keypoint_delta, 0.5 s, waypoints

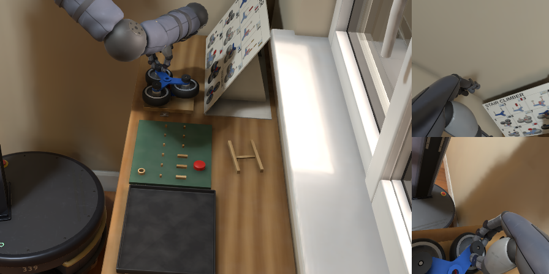R -57 979 1531, 0 100 0, -76 0 66, 17, tips 15 30 124, 24 62 126, 5 62 125, -10 40 60, -21 40 54. L 102 503 1656, 0 100 0, -97 0 -24, 96, tips 15 12 123, 21 -106 124, 4 -106 125, -13 -107 122, -28 -104 102. Camera 1815, 5 63 78, 100 -8 0

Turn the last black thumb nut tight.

R501501500480500504517499493t505528489i497485495m500486494r500501496l500501497 L500500500
